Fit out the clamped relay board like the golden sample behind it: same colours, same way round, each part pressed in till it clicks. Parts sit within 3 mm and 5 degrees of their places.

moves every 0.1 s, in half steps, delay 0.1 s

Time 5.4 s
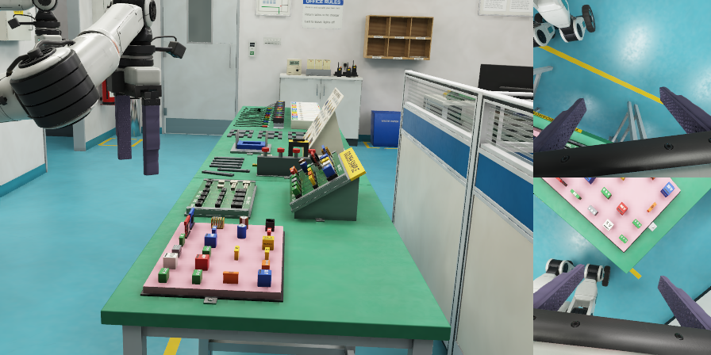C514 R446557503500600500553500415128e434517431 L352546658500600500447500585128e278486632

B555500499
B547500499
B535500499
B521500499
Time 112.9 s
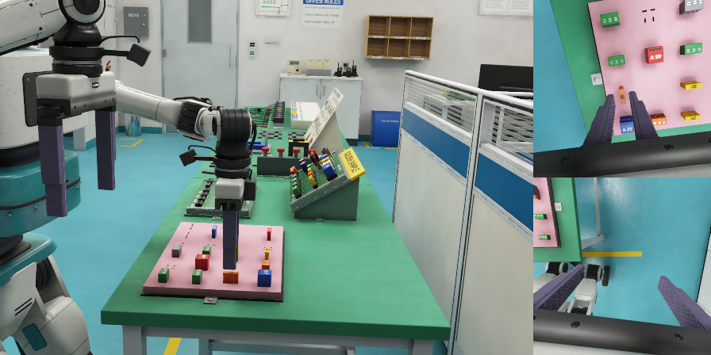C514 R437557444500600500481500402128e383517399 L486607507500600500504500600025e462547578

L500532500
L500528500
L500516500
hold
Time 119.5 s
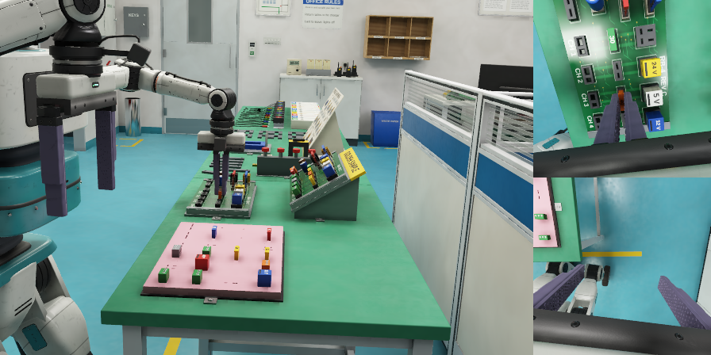C514 R437557444500600500481500402128e383517399 L470609644499600500600501496008e401528668

L500498500500500500507
hold
hold
hold
L500500500
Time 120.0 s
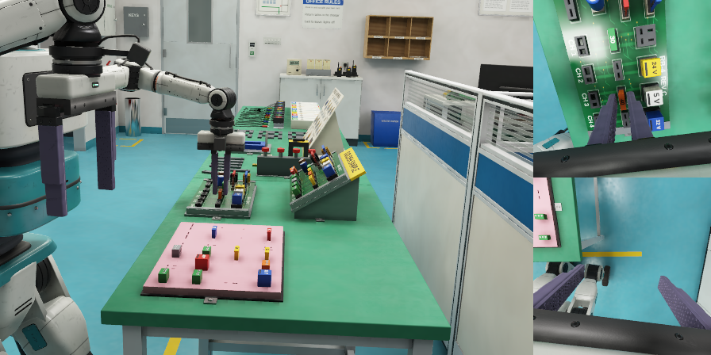C514 R437557444500600500481500402128e383517399 L470608644499600500600501496015e401528668

L500498500
L500490500
L500478500
L500466496
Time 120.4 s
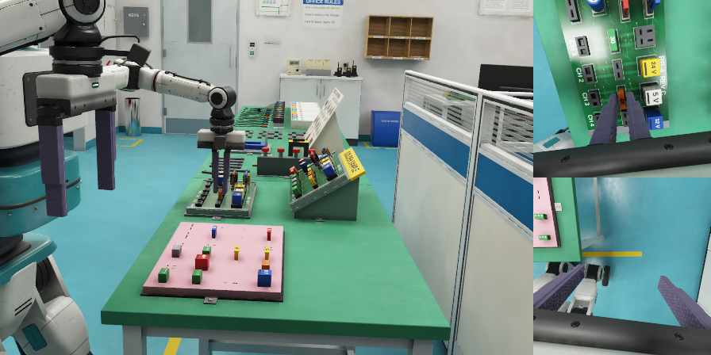C514 R437557444500600500481500402128e383517399 L470606644499600500600501496015e401528668

L502458485
L506460462
L510470436500502500510
L515484411
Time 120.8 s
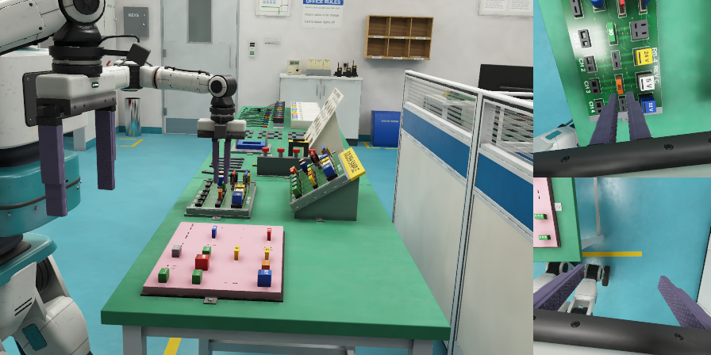C514 R437557444500600500481500402128e383517399 L471598636499600500600501496015e404529668

L519496393
L519502381e583526472
L519500377e589520462
L522498376e594526451
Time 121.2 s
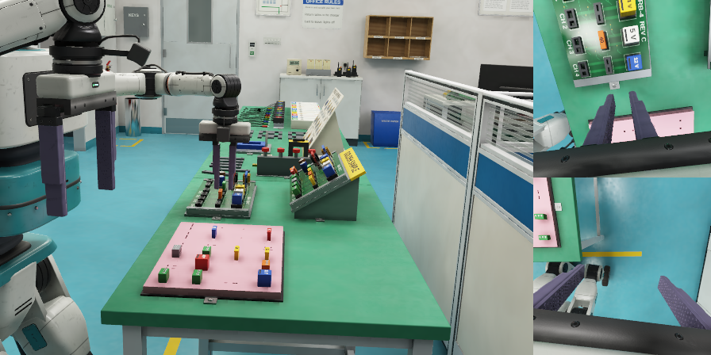C514 R437557444500600500481500402128e383517399 L475597611499600501600501496025e421535661

L521502378e591526444
L519502377
L520500375
L520500375498500499500
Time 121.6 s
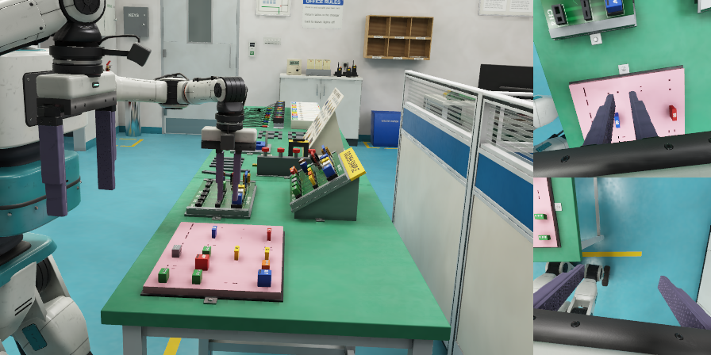C514 R437557444500600500481500402128e383517399 L480597584499600501600501496025e441540646

L521500378
L521500378
L520502379e558500402
L518504386e546496406
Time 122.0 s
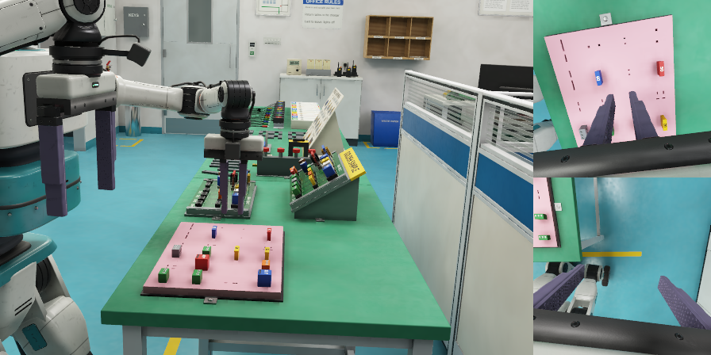C514 R437558444500600500481500402128e383517399 L484598557499600501600501496025e456542625

L516508398499500497500e534504411
L511520425
L508532454
L505532480
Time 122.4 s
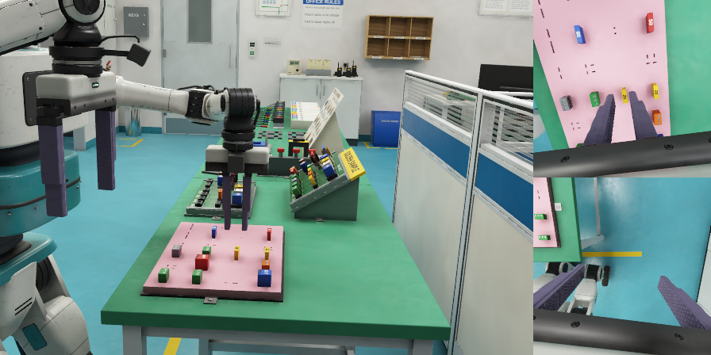C514 R437558444500600500481500402128e383517399 L487601540500600501600500496025e461544610

L501528494
L500518500
L500510500
hold
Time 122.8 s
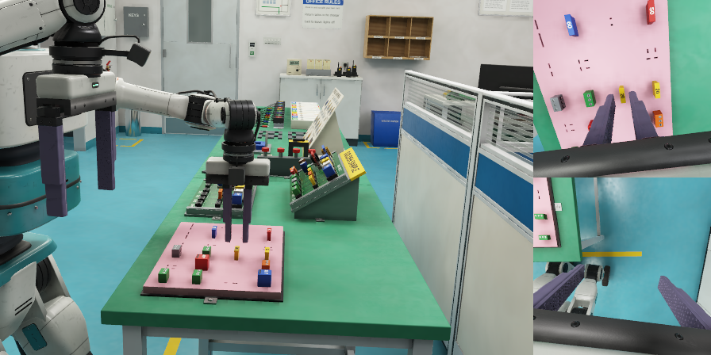C514 R437557444500600500481500402128e383517399 L487606539500600500600500496025e461546609

hold
hold
L500514500500500500493
L500528500
L500534500
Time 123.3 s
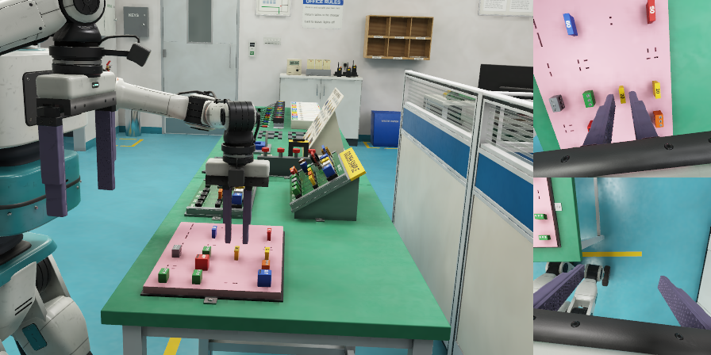C514 R437557444500600500481500402128e383517399 L487607539500600500600500496025e461546609

L502528501
L500516500
hold
hold
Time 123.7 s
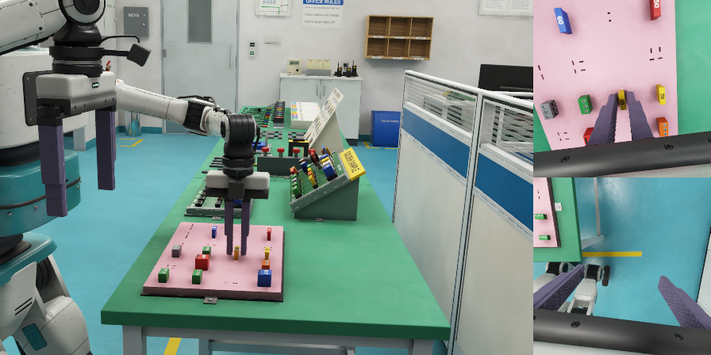C514 R437557444500600500481500402128e383517399 L487613539500600500600500496018e460549609

L500498500500500500482
hold
hold
hold
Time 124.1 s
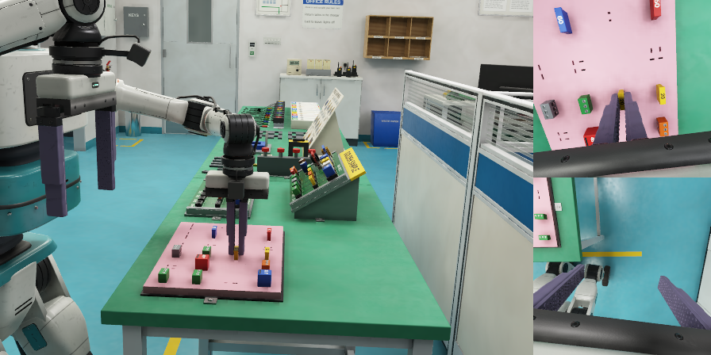C514 R437557444500600500481500402128e383517399 L487613539500600500600500496008e460549609

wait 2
L500490500
L500476500
L502458501
L500446504
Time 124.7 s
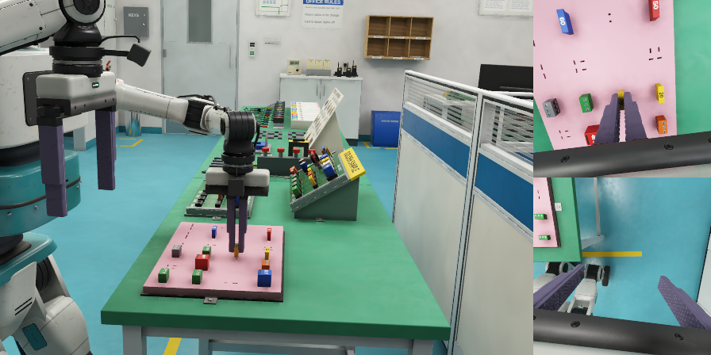C514 R437557444500600500481500402128e383517399 L487609539500600500600500496008e461547609

L497440517
L493442535
L488454567e485476561
L481468596e470480591
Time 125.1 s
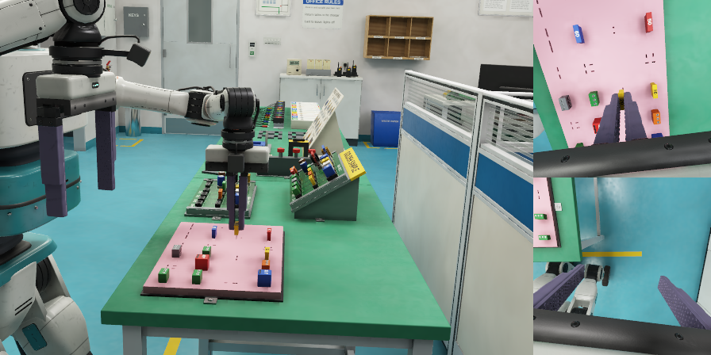C514 R437558444500600500481500402128e383517399 L486597545501600500600499496008e460542617

L477482614499500502500
L476494625
L475502629
L474502631
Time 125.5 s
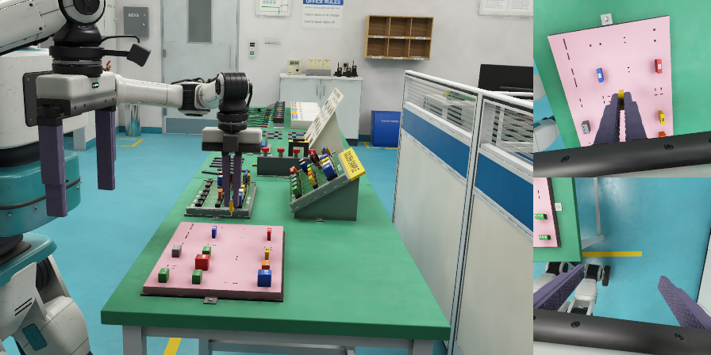C514 R437557444500600500481500402128e383517399 L482593567501600499600499496008e451540634

L474500631
L474500631
L475500629
L476502627
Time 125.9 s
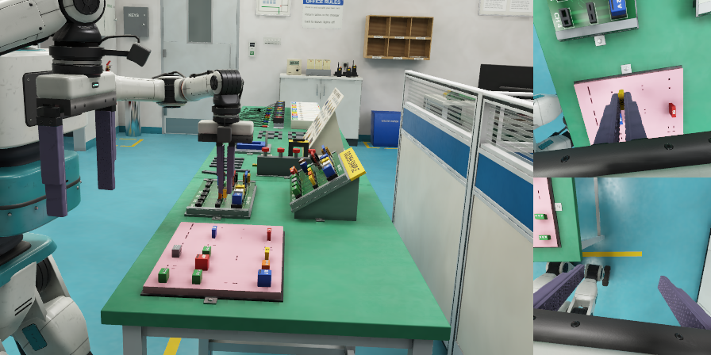C514 R437557444500600500481500402128e383517399 L476593599500600499600500496008e426536659

L478504624
L478508617
L481520591
L488532565
